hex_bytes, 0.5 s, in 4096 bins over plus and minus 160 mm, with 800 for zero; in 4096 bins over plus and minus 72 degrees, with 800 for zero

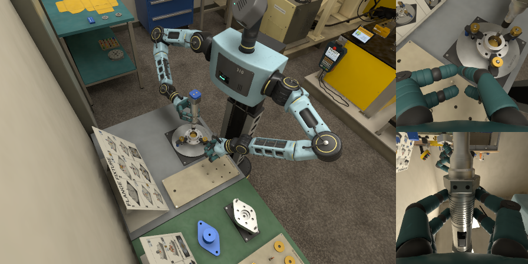R 24 870 734, 65 0 -76, 76 0 65, 31, tips 19 -24 130, 19 23 130, -19 23 130, -19 -24 130. L 90 958 596, -66 69 30, 42 0 91, 0, tips 1 0 132, 19 -13 105, -19 -12 105, -19 12 105. Base. Camera 1079, 4 81 59, 100 -5 0

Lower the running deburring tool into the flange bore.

6D580680B800800800DCC800800800800800800800800800800800800800800800800800800FFF800800800800800800800800800800800800800800800
